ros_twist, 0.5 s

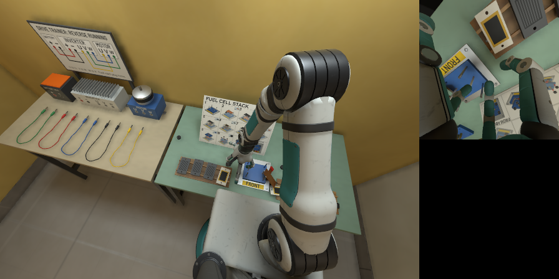R 406 138 110, 0 0 -100, 100 0 0, 144, tips 0 -119 127, 44 -15 147, 68 94 130, 2 -3 137, -43 -14 147. Base. Camera 8 205 963, 50 13 -86, 25 -97 0

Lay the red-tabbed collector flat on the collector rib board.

twist: {linear: {x: -0.001, y: -0.001, z: 0.001}, angular: {x: 0.00, y: 0.00, z: 0.00}}
gripper: {position: 0.135}
thumb: {thumb_x: 0.000, thumb_y: 0.000, thumb_z: 0.000}
index: {index_x: 0.000, index_y: 0.000, index_z: 0.000}
middle: {middle_x: -0.016, middle_y: -0.021, middle_z: 0.020}
ring: {ring_x: -0.008, ring_y: 0.011, ring_z: 0.003}
little: {little_x: 0.000, little_y: 0.000, little_z: 0.000}
cmd_vel: {linear: {x: 0.000, y: 0.000}, angular: {z: 0.000}}
